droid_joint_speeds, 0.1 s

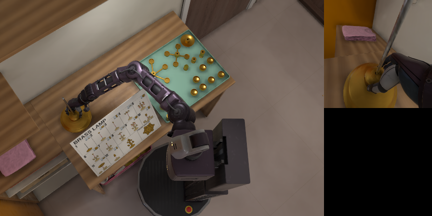R joints 62 53 -94 69 85 -15 35, 582 -281 56, 7 42 -90, 99 -17 0, 34, tips 13 7 105, 12 69 106, 5 38 53, -8 36 47, -18 35 43. Torso joints 679. Base. Camera 233 211 1688, -6 -31 -95, -100 1 6

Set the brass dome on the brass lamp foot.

[-0.02, -0.03, 0.03, -0.07, 0.11, -0.01, -0.12, 0.57, -0.002, -0.051, 0.000, -0.007, 0.053, 0.000, 0.000, 0.000, 0.000, 0.000, 0.000, 0.000, 0.000, 0.000, 0.000, -0.002, 0.000, 0.000, 0.00]
